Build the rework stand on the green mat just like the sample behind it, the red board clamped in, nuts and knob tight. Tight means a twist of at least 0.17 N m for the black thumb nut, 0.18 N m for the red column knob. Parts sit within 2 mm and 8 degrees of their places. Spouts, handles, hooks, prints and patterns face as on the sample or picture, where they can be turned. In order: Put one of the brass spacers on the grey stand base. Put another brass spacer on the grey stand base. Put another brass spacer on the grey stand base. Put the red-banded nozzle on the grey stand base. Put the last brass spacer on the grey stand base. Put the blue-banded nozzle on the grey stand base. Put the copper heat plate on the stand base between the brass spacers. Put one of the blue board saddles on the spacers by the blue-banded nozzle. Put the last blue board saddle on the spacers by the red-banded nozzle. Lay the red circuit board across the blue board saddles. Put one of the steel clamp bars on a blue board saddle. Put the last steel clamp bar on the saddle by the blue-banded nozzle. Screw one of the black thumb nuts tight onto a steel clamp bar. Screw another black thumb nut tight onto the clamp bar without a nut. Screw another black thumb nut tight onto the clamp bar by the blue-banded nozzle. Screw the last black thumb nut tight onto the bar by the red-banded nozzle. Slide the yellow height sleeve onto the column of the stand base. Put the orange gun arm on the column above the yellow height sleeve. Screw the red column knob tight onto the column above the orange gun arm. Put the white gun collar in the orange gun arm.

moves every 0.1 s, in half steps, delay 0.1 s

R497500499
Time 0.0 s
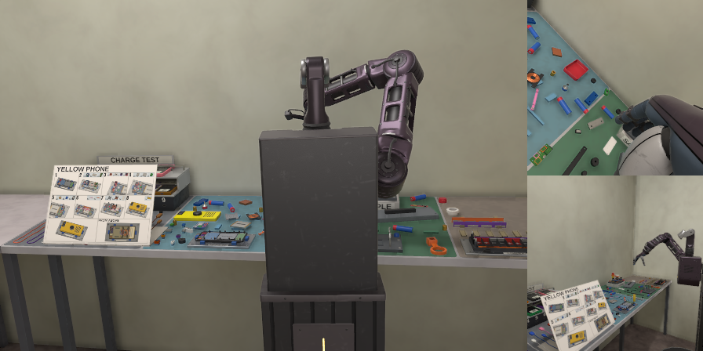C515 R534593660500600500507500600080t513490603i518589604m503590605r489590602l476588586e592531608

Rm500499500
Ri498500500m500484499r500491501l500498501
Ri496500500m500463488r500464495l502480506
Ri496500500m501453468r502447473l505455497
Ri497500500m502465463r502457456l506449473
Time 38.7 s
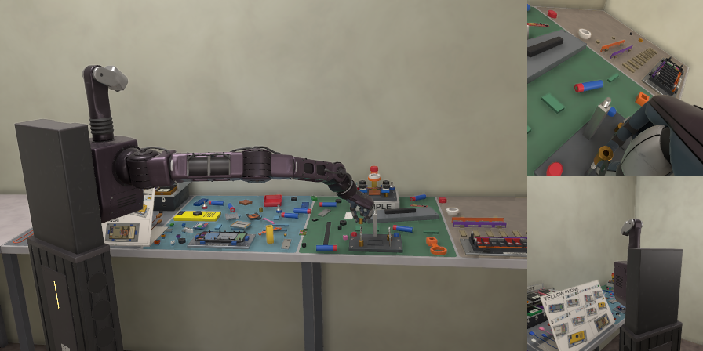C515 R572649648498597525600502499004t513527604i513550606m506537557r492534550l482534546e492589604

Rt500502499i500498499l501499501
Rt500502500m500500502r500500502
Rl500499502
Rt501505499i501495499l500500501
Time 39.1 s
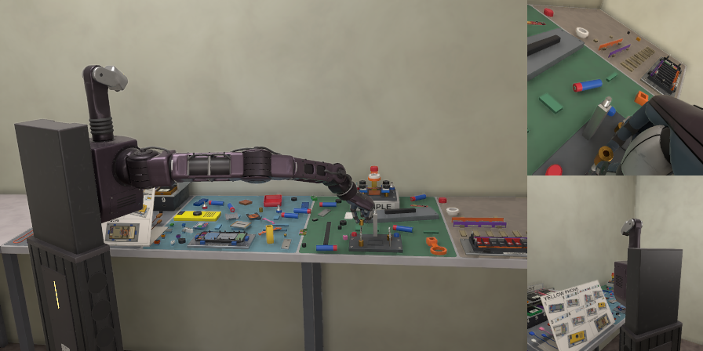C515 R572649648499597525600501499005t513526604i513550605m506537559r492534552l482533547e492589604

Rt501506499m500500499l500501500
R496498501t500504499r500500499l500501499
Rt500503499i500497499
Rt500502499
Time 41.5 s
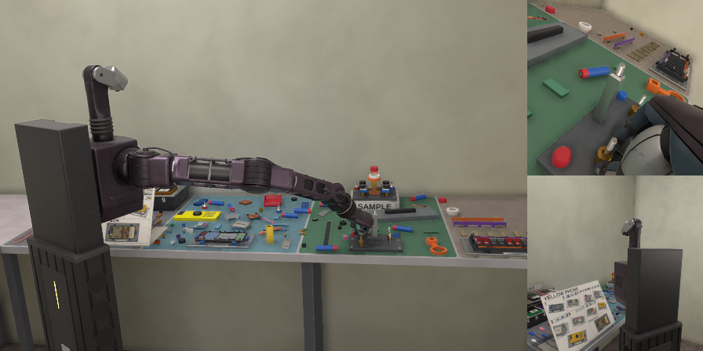C515 R571661648501595532600499499004t513526604i513550605m506537557r492535551l482534545e492596604

Rt500501500i500499500
Ri500499500m500500499r500500499l500501500
Rt500499500i500501499m500500498
Rt500497500i500503500l500500499
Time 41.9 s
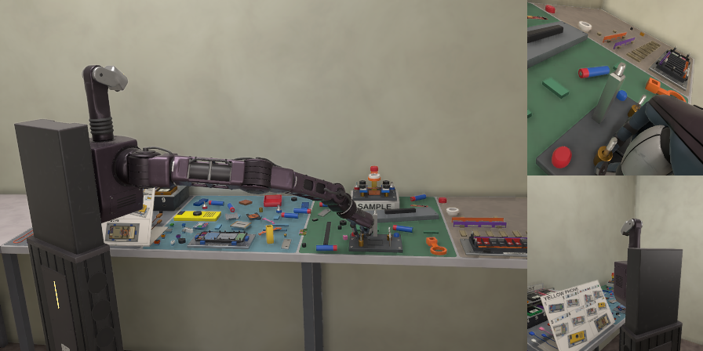C515 R571661648501595532600499499005t513526604i513550606m506537558r492534551l482534546e492596604

Rt500495500i499505500l500500499
Rt500491500i500511500m500500502r500500502l500499501
Rt500494500r500500503l500498503
Rr500500504l500499504
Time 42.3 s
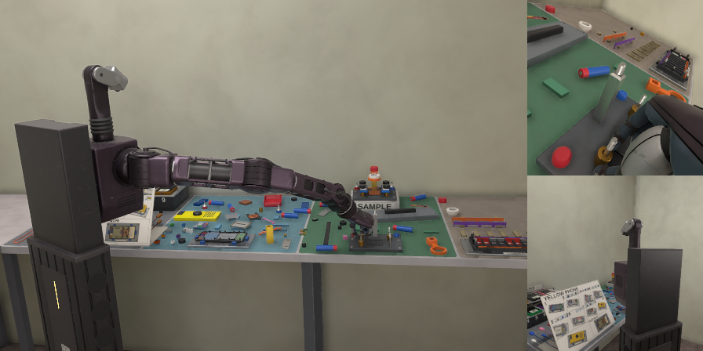C515 R571661648501595532600499499016t513519604i513558605m506537558r492534552l482534546e492596604

Ri500502500m499500504r500500502l500499504
Rr500500502l500500503
Rl500500502
Rm500500501
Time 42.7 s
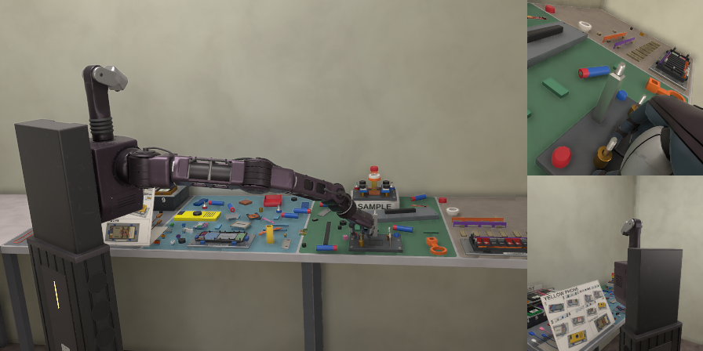C515 R571661648501595532600499499020t513517604i513562605m505537562r492534555l482533551e491596604

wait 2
R496496501
R496492501
R497484499l500500499
R497462499
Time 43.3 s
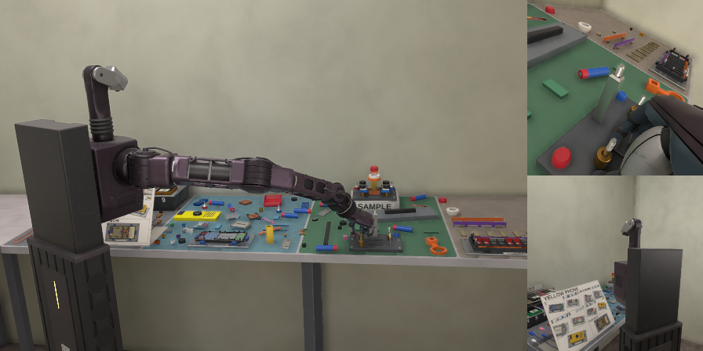C515 R571660648501595532600499499020t513517604i513562605m505537562r492534556l482533551e492595603

R492442506499498498500e498464480
R465442527499486498500e498458470
R436454549496472498500e493462466
R413476567493464497500
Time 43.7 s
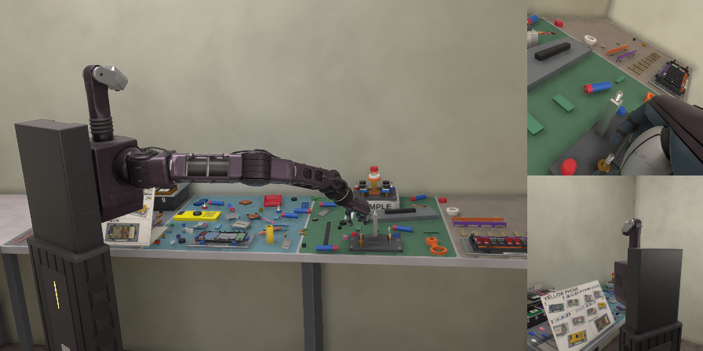C515 R565649653499595531600498509020t513517604i513562605m505537562r492534556l482533551e491588597

R403492577493464497500
R398498580494462499500
R398500580494462499500e499492503
R398502580493462497500e504488519
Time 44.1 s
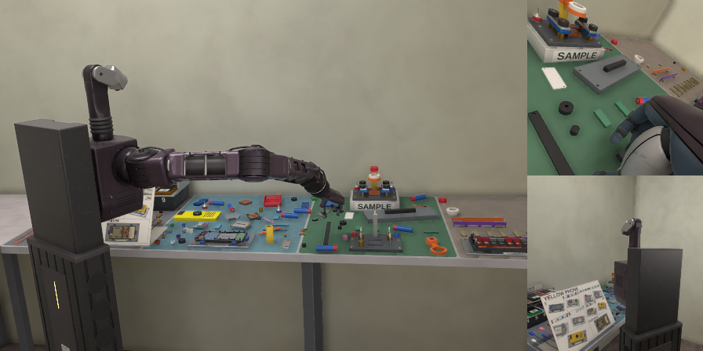C515 R544648669494597525594497535020t513517604i513562605m505537562r492534556l482533551e491585595

R395502584493460497500
R397500583494460499500
R398500580494462499500
R398502580493462497500e504490548
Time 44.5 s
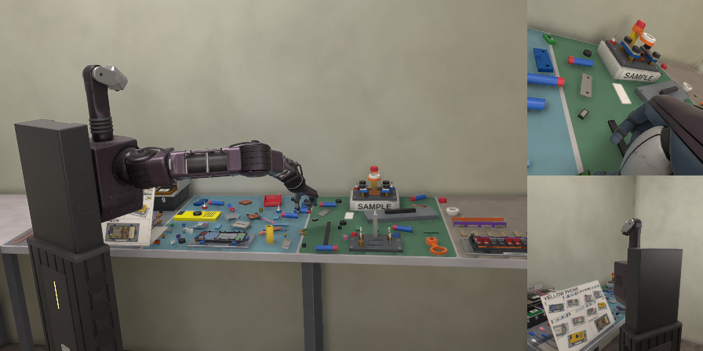C515 R523649686490598518580497560020t513517604i513562605m505537562r492534556l482533551e492584602

R396500582493460497500e503486561
R399500582493462497500e501488568
R399500579496462498500e497490570
R398502580498462497500
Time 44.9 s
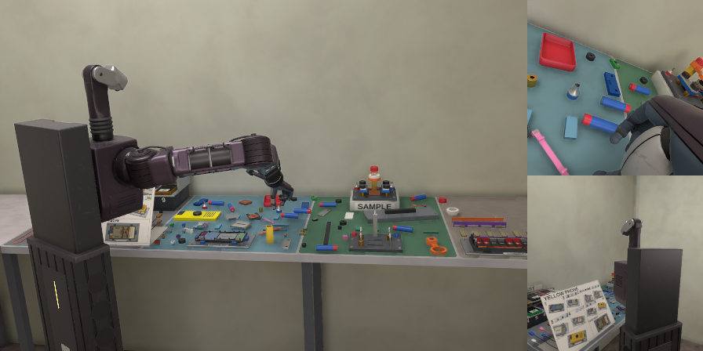C515 R501649703488599510560499580020t513517604i513562605m505537562r492534556l482533551e492581616

R398500580498462494500
R398500580498462494500
R396502579498462494500e479498585
R396500579500462493500e471492588
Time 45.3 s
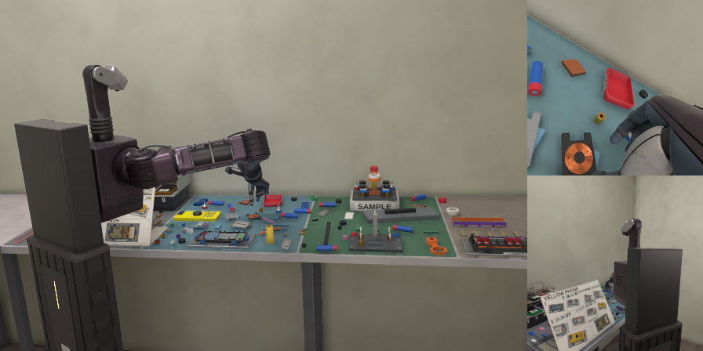C515 R479650719490599505535498594020t513517604i513562605m505537562r492534556l482533551e488581634

R398500578500462493500e465496587
R398500580500462493500e456496591
R398500580498462494500
R395500580498462494500
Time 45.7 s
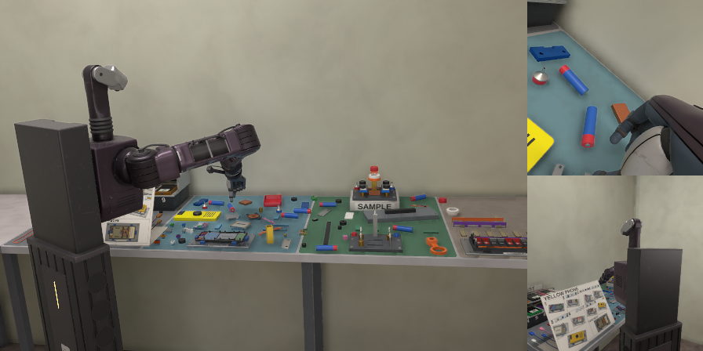C515 R458650736494600502508498600020t513517604i513562605m505537562r492534556l482533551e479580653

R396500579500462493500
R400504577500464493500
R410506570501466494500
R434520548499474496500
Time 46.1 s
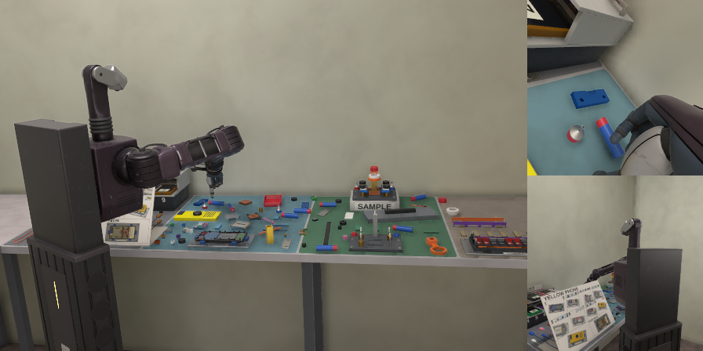C515 R437651752498600500481499598020t513517604i513562605m505537562r492534556l482533551e465585669

R462532526501482497500
R485524510
R497508502502498499500
Re498494501
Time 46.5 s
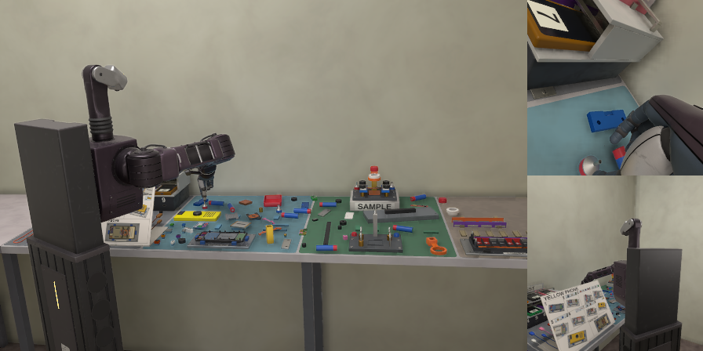C515 R433656755500600500473500596020t513517604i513562605m505537562r492534556l482533551e460591673

hold
hold
R502504499
R503512498
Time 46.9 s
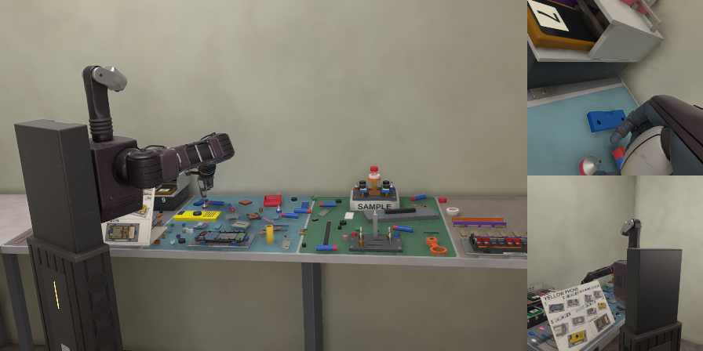C515 R433656755500600500473500596020t513517604i513562605m505537562r492534556l482533551e460590673

R502520499
R499526498
R496530498
R497530499
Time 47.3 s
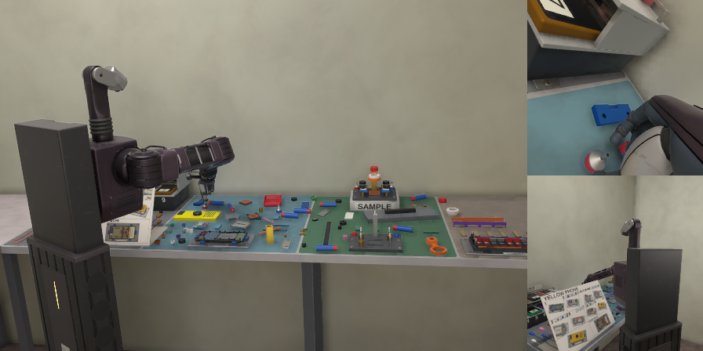C515 R433661755500600500473500596020t513517604i513562605m505537562r492534556l482533551e460594673

R499522498
R500512500
R499506498
R497502499
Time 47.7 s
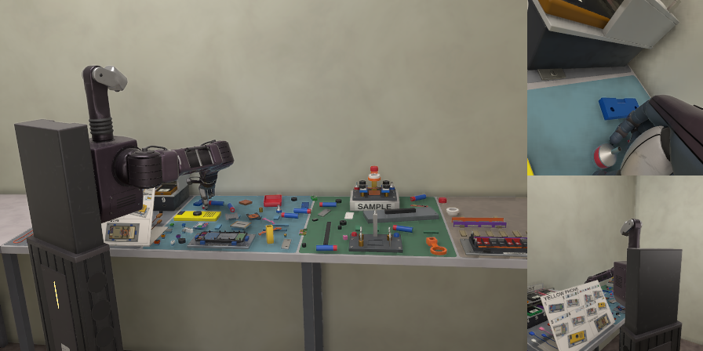C515 R433665755500600500473500596020t513517604i513562605m505537562r492534556l482533551e459597674

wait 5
R499500498
hold
hold
hold
Rt500505500i500495500
hold
R498498497i500495500
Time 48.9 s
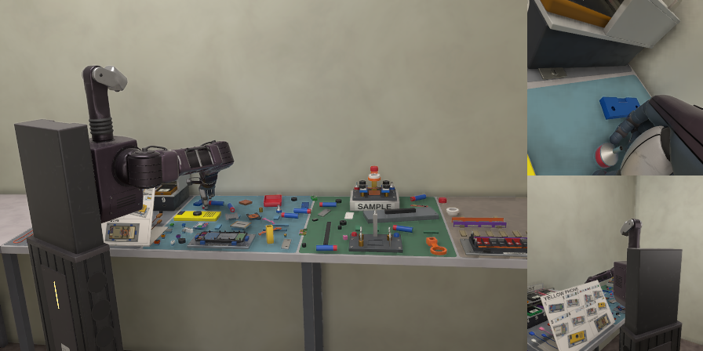C515 R433665755500600500473500596016t513519604i513559605m505537562r492534556l482533551e459597674

Rt500504500i500496500
Rt500502500
Rt500507498i500493498m500500499r500500498l500500498
Rt500501499i500497499m500499500r500499500l500500499
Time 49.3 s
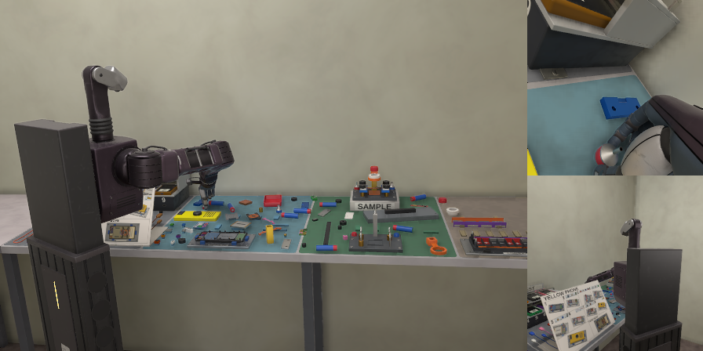C515 R433665755500600500473500596010t513523604i513555606m505537562r492534556l482533550e459596673

Rt500505499i501494499m500500499r500500499
Rt501510498i502490497m500500497r500500498l501500498
Rt501512497i501489497m500500497
Rm500500497r500500498
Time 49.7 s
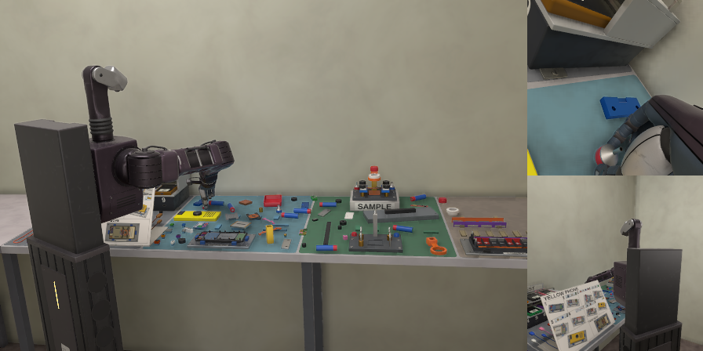C515 R433665755500600500473500596008t513524604i514553605m505537560r492534553l482533548e459596673

Rm500500497r500500498l500500498
Rt501510497r500500498
Rt501509498i502491497m500500497r500500498l500500498
Rt501508498r500500498l500501498
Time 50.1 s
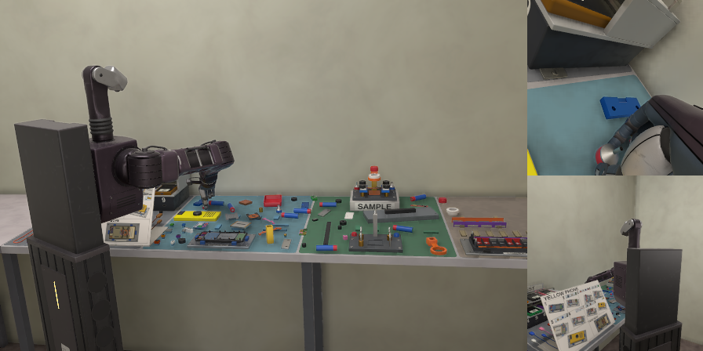C515 R433665755500600500473500596008t513525604i513553605m505537556r492534551l482533546e459596673

R497482499i501492498m500500498r500500498
R497454499500502500500m500500498r500500498l500501498e504464502
R516436484500504500500t501510497i501491497r500501498
R544442458500506500500t501509498m500501498l500501499
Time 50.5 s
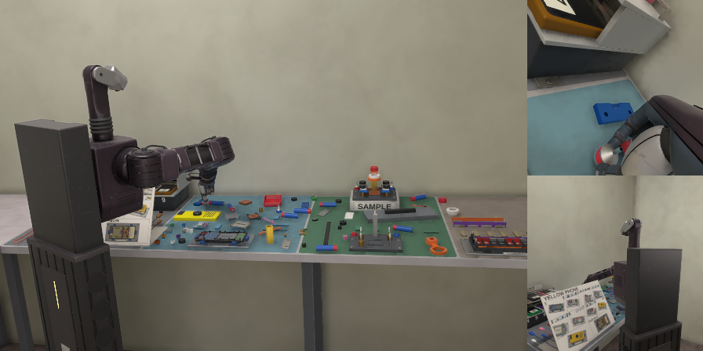C515 R434657754500600500474500597008t513524604i513553605m505537554r492534548l482534544e462590672

R569458435500506500500t500508498i501492498l500501499
R584476425500506500500r499501499e570466425
R588488420499506503500t501510498i501491498e567478417
R587490418498508501500t501509498e560482415
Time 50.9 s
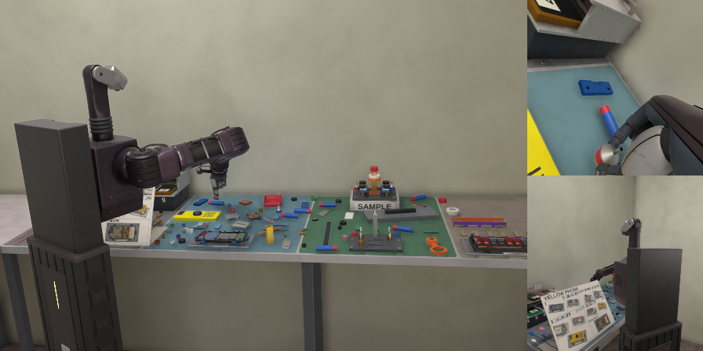C515 R451651739499600501479499598008t512524604i513553605m505538552r491535547l482535543e476582657

R584490420500508500500t501507498i501492497r500501500e553492415
R581492424500508500500t501505499i501494498m500500501e545492413
R571494434500506500500t501503499i501496499m500500502r500500501l500499501e534498426
R557494446498504501500t501505499i501495499m500499503r500499502l500499502e524500440
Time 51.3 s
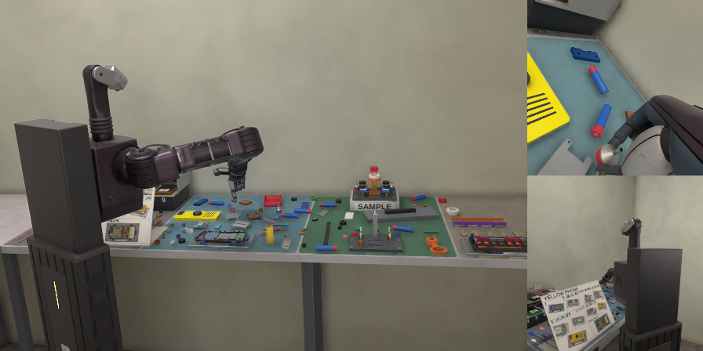C515 R469649724499600502485498599009t513524604i513553605m505538553r492536547l482535543e486581640

R537496465498504501500t501507498i501493498m500500502r500500501
R516498484t501508498l501500500
Rm500500499
Rt501509498i501492498r500500499
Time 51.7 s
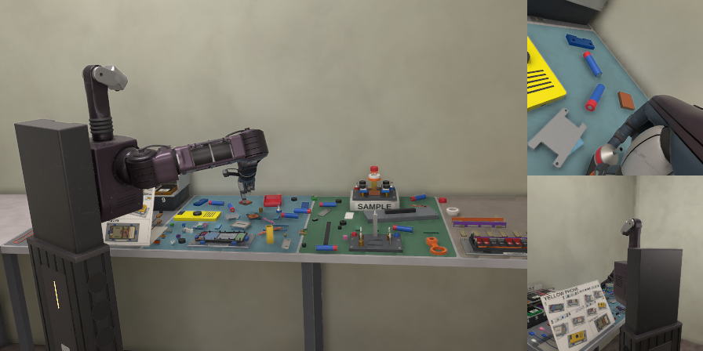C515 R474649719498600501486499599008t513524604i513553605m505537554r492536548l482534544e488581634

Ri501491498m500500498l500501499
Rr500501499 B501497500
Rm500501499 B503488499
Rt500506498i501493498 B507476499
Rt500505499i501495499m500500501r500499501l500499501 B510464498
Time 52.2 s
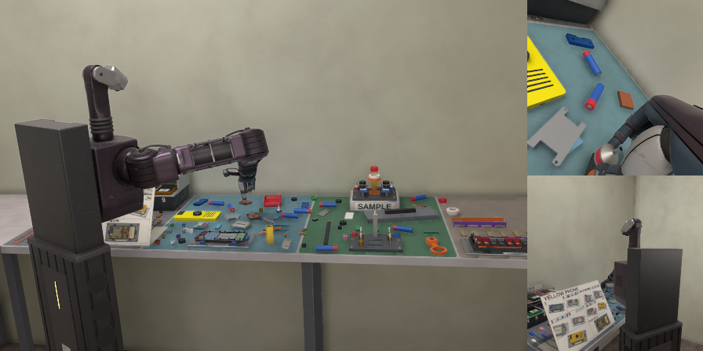C515 R477649718499600501487499599008t513524604i513553605m505538553r492536547l482535543e493581632

Rt500503499i501496499m500499502r500499502 B513454498
Ri500497499m500499503r500499502l501499502 B514446498
Rt500503499i500497499m500499503r500499502l501499502 B515443498
Rm500500503r500499502l501499502 B516442497
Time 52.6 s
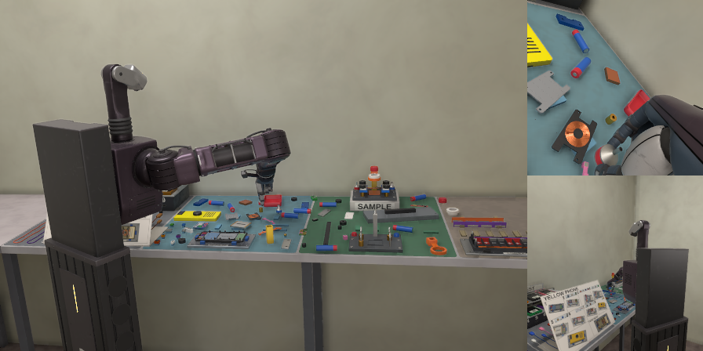C515 R497649708499600501487499599009t513524604i513554605m506537555r492535549l482534545e513581622

Rt501505499i501495499 B516444497
Rt501507499i501493498m500501500 B514450497
Rt501508499i501492498m500501498r500501498l500501499 B511458498
B509468499
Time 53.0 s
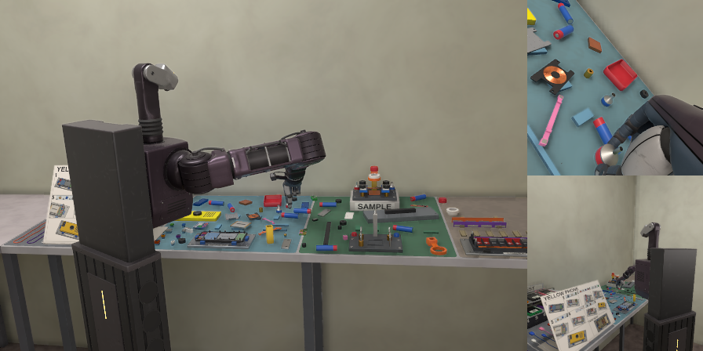C515 R520649697498600501488499599009t513524604i513554605m506537557r492534551l482533546e534581612

Rm500500498l500501498 B505480499
Rt501505499i501494499
Rt500504499i500496499m500499500
Rt500503499i500497499m500500502r500500501l500500501
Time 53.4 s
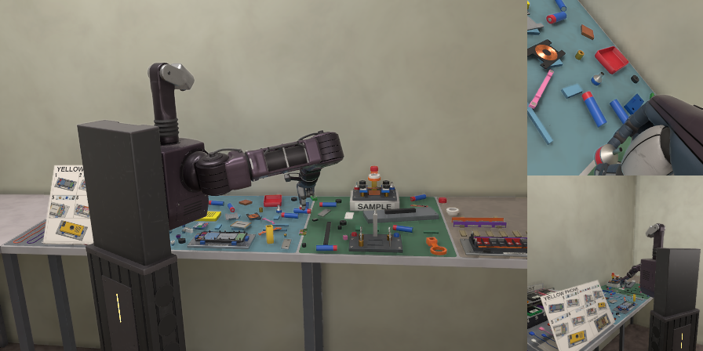C515 R527649694498600501488499599009t513524605i513554606m506537554r492535549l482534544e538581610

Rt500502499m500500503r500499502l500499502
Ri500498499m500500503r500499503l500499503
Rt500502500m500500503
Rt501505499i501495499
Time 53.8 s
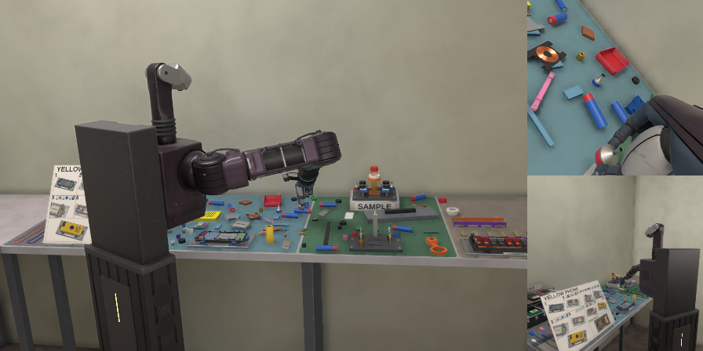C515 R527649694498600501488499599009t513523604i513554605m506537558r492534551l482533546e538581609

Rt501509498i502491498m500500499r500500499l500500499
Rt501510497m500500497r500500498l501501498
Ri501492498
Rt500507498i500493498m500500497r500500498l500501498
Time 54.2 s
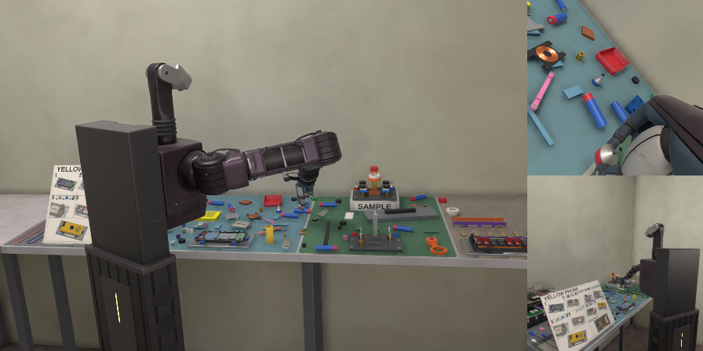C515 R526649694499600501488499599008t513524604i514553605m506537557r492534551l482534546e538581609

R511500488500502500500t500506499i500493498r499501498
R532502468500504500500t500505499i500494498
R552504449500504500500r500501500
R568506436500506500500t501505499i501496499m500500501r500500501l500500501
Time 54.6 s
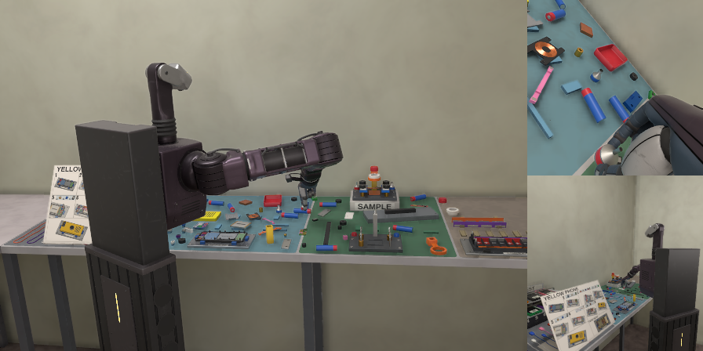C515 R531649690498600501490499600009t513524604i513553605m506537554r491535549l482535544e540582603

R575506429500508500500m500500502e511514432
R578506427500508500500i501495499e507514429
R578506427500506500500e504520432
R580508425500506500500e501522438
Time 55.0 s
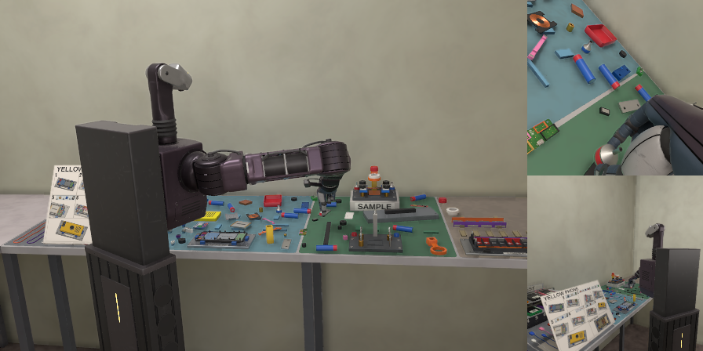C515 R548651675498600501495499600009t513524604i513554605m506537556r491535550l482535545e542586588

R576508428500506500500e499518445
R573510433500506500500i500495499e495516455
R555518450500506500500i500496499r500500501l501499501
R530532472t500504499
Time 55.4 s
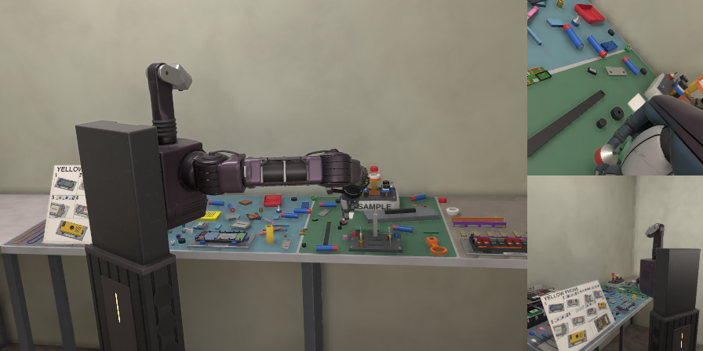C515 R564653661498600502500498600009t513524604i513554605m506537556r491535550l482534545e542590579

R509528489m499500501
R501514497t500503499i500497499r500500501l500500501
Rm500500502
hold
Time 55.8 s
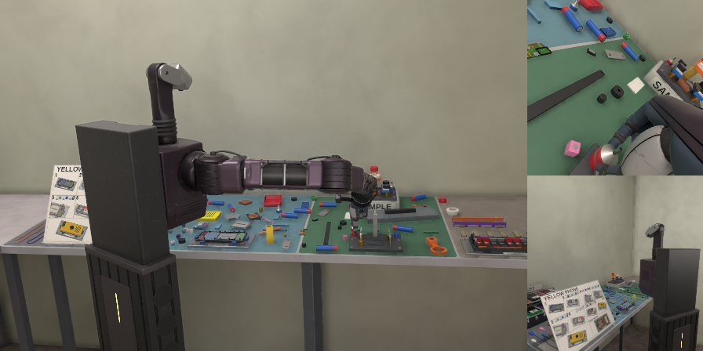C515 R567658658498600502501498600009t513524604i513554605m505537557r492535551l482534546e542592579

Rt501507499i501493499
Rt501508498i502491498m500500498r500500498l500500499
Rt501509498l500501498
R497498502t500507499i501493498m500500497
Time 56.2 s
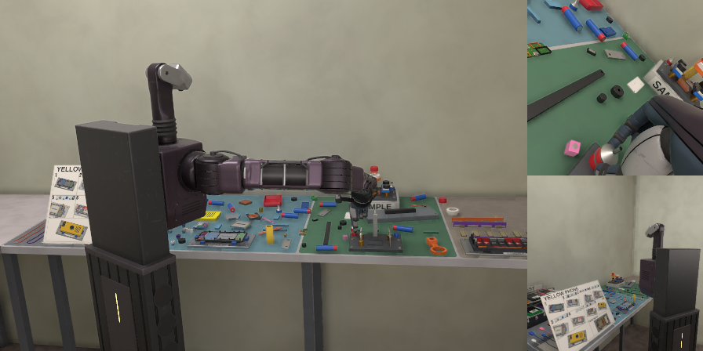C515 R567658658498600502501498600008t513524604i513553606m506537557r492535550l482534546e542592579

Rt500505499i500495498
Rt500503499i500496499m499500500l501500500
Ri500498499m500500502r500500501l501499501
Rt501502500m500500503r500500502l501499502
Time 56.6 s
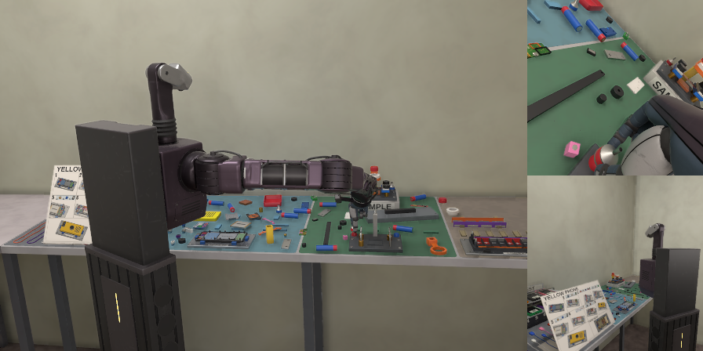C515 R567658659498600502501498600009t513524604i513554605m505537556r492535550l482534545e542592579

Rt501504499i500497499
R498502501t501507498i501493498m500500501
R499504503t501509498i501492498m500500498r500500499l500500499
R499506503i501491498r500500498l500500498
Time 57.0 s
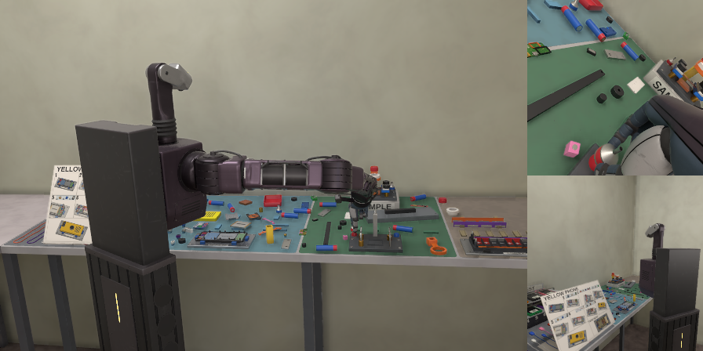C515 R567659659498600502501498600008t513524604i513554605m506537557r492535551l482534546e542592579

R498508501t501510497i502489497m500500497
R497510499r500500498l500500498
R497510499t500508498i501492498m500501498r500501498l500501498
R496510501t500506498i500493498l500501499
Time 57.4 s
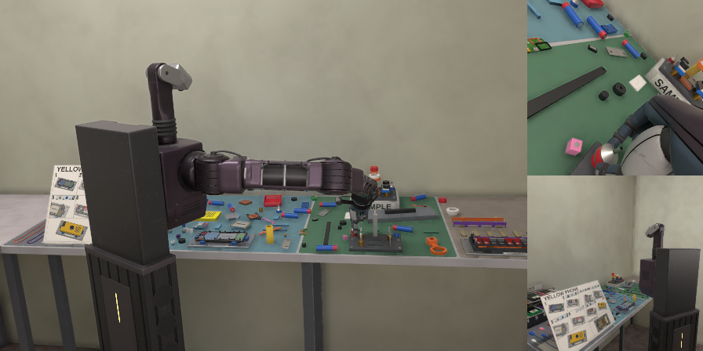C515 R567661659498600502501498600008t513525604i513553605m506537554r492535549l482534544e542593580

R496508501
R498504501t501506499i501494499m500500501
Rr500500501l500500501
hold
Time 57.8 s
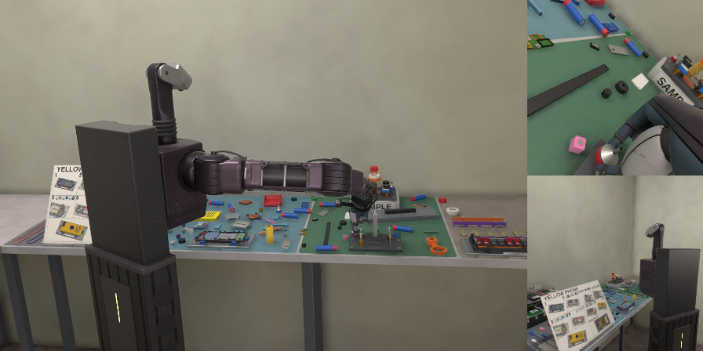C515 R567662659498600502501498600009t513524604i513553605m506537554r492536548l482535544e542594580

Rt500506499i501495499m500500501
R497500499t500503499i500497499
Rt500501500i500499500
Rt500499500i500501500m500500499
Rt500497500i500503500
Rt500495500i500506500m500499500
Rt500494500i500507500m500501503r500499502l500500501
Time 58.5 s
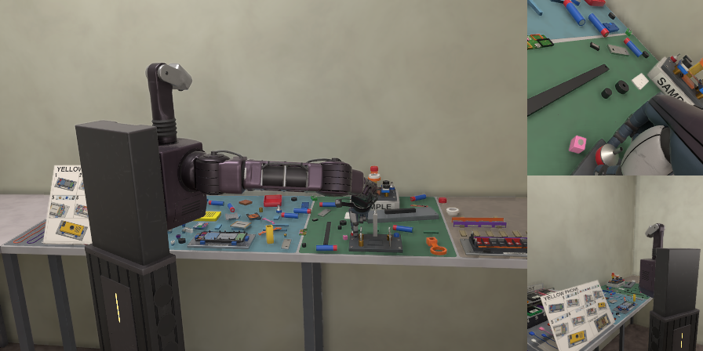C515 R567662659498600502501498600012t513522605i513556606m506537554r492535549l482535544e542594580

Rt500497500i500504500m500500505r500499504l500500502
Rm500500505r500500503l501498504
Rm500499504r500500503l501499503
Rm500499503l500500501
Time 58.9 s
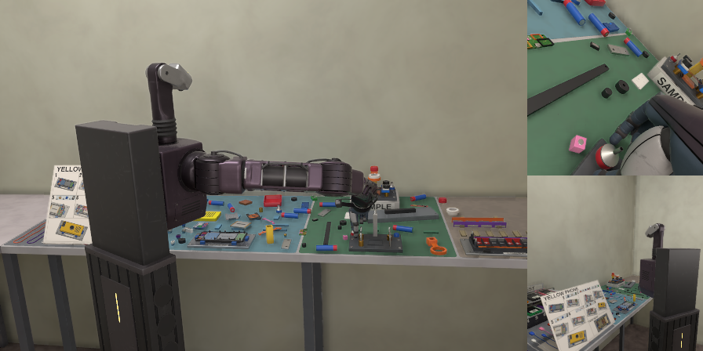C515 R567662659498600502501498600019t513518605i513561606m506537559r492535552l482533547e542594580

Rr500500502l500500501
hold
R498496501r500500501l500499502
R498492501r500499501
R497484499
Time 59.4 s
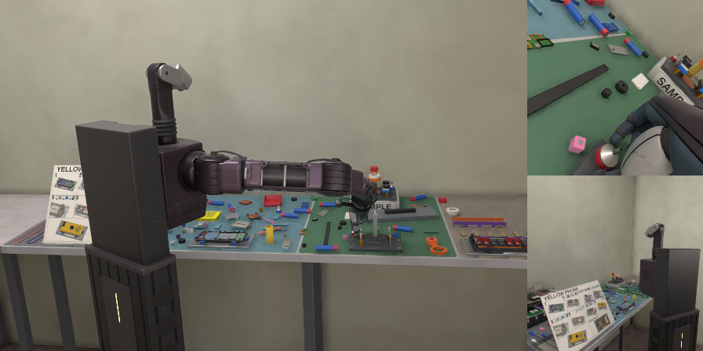C515 R567662659498600502501498600018t513518605i513561606m506536562r492534555l482533550e542594580

R497462499m500501501
R488444508498500501500
R461450539498502504500e504468517
R431472569499504506500e502470542
